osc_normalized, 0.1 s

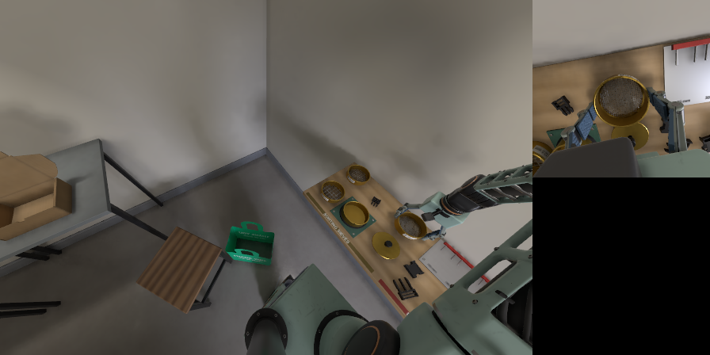R 557 -4 869, 1 0 -100, -5 -100 0, 103. Base. Camera -35 189 1563, 35 42 -84, 77 -64 0

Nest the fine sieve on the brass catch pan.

[-0.069, 0.102, 0.051, 0.000, -0.002, -0.011, -0.35, 0.000, 0.000, 0.000]
